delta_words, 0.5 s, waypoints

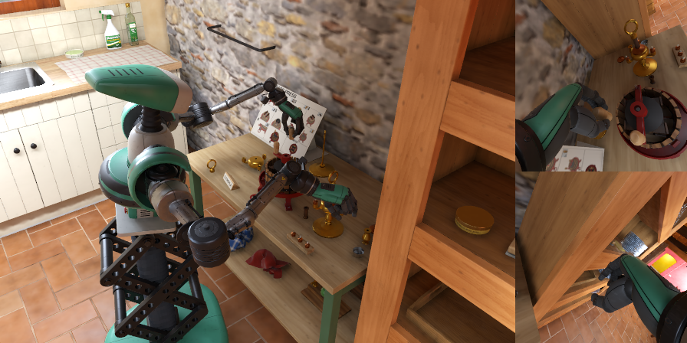R 260 829 1031, 40 91 -10, 89 -42 -19, 18, tips 15 24 124, 15 70 126, 6 43 74, -10 40 66, -21 39 60. L 139 876 1637, 1 100 -1, -91 1 42, 16, tips 14 -30 125, 24 -61 125, 6 -61 126, -10 -43 56, -22 -42 51. Base. Camera 1889, 0 55 84, 100 1 0

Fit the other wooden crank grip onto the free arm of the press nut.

R right 0 tipaway 0 close 1t500500500i500499500m500500499r500500500l499500500 L right 9 down 18 near 105 tipnear 1 cw 5 close 15t501485496i499507498m500508497r500500500l501502501 B500500500
